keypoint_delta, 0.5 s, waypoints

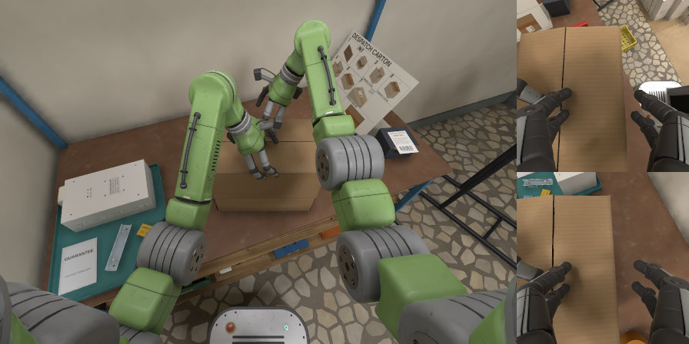R 17 509 562, -42 91 1, 2 0 100, 90, tips 18 -53 147, 18 53 146, -18 53 147, -18 -60 145. L 29 513 404, 45 89 8, -3 10 -99, 90, tips 18 53 146, 18 -53 147, -18 -60 146, -18 53 147. Base. Head 0 55. Camera 786, 0 82 57, 100 0 0

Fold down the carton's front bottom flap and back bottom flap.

R507426520500517539501474544i500500501m500500500r500502500 L487447440511504537511475523t501500501i500500500m500505501r500500500
